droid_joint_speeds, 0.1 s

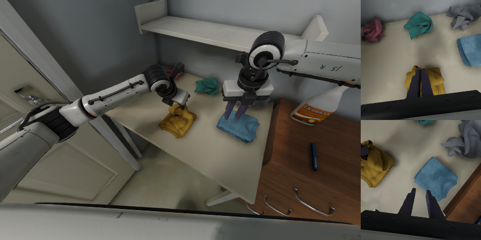R joints 99 41 -96 106 -92 88 -117, 472 -188 937, 12 -7 -99, 2 -100 7, 32. L joints 64 24 -68 98 47 -76 38, 576 18 896, 49 -27 -83, -48 -88 0, 4. Torso joints 345. Base. Head 3 52. Camera 145 4 1307, 62 3 -78, 5 -100 0

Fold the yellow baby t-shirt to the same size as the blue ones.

[0.00, 0.00, 0.00, 0.00, 0.00, 0.00, 0.00, 0.75, -0.16, 0.14, -0.04, 0.23, -0.12, 0.04, 0.11, 0.97, 0.000, 0.000, 0.000, 0.00, 0.00, 0.00]
